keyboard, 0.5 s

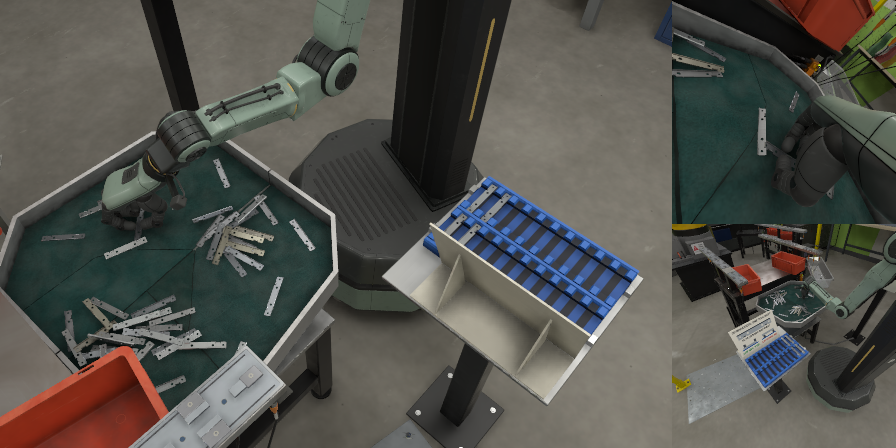R -393 1013 715, -4 100 -1, -100 -4 -6, 0, tips 22 42 128, 25 68 130, 8 52 84, -13 48 74. Base. Camera 1010, -1 81 58, 100 1 0

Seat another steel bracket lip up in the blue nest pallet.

> a11 r23 w5 middle 0 0 -5 ring 0 1 -4
